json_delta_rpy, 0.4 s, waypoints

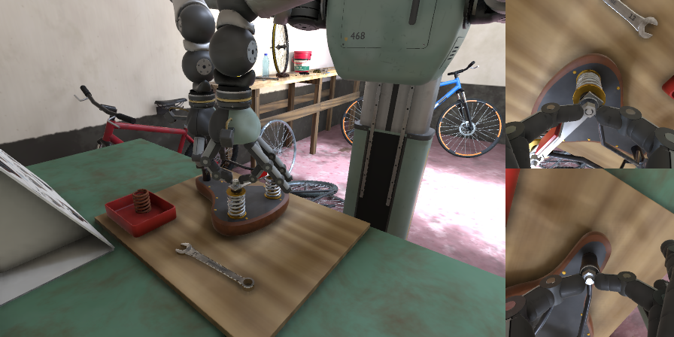R 458 -270 88, 1 0 -100, -86 -51 0, 7, tips 0 -13 128, 23 79 145, 0 12 130, -23 78 145. L 528 -102 121, -1 -2 -100, 52 -86 1, 11, tips 0 15 129, 23 -99 132, 0 -14 131, -23 -99 132. Base. Camera 891 248 368, -70 -59 -40, -65 76 0

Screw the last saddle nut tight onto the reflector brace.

{"right": {"position": {"x": 0.6, "y": -0.1, "z": -1.1}, "rotation": {"roll": 0.1, "pitch": 0.0, "yaw": 0.0}, "grip": 0.00, "thumb": {"thumb_x": 0.0, "thumb_y": 5.0, "thumb_z": -2.9}, "index": {"index_x": 0.0, "index_y": 0.4, "index_z": -0.2}, "middle": {"middle_x": 0.0, "middle_y": -11.0, "middle_z": -5.9}, "ring": {"ring_x": 0.0, "ring_y": -0.4, "ring_z": 0.2}}, "left": {"position": {"x": 0.4, "y": -0.8, "z": -0.9}, "rotation": {"roll": 0.3, "pitch": 0.3, "yaw": 12.2}, "grip": 0.05, "thumb": {"thumb_x": 0.0, "thumb_y": -4.5, "thumb_z": 0.0}, "index": {"index_x": 0.0, "index_y": -4.0, "index_z": -3.2}, "middle": {"middle_x": 0.0, "middle_y": 1.7, "middle_z": -1.3}, "ring": {"ring_x": 0.0, "ring_y": -4.0, "ring_z": -3.5}}, "base": {"forward": 0.1, "left": 0.1, "turn_left": 0.0}}
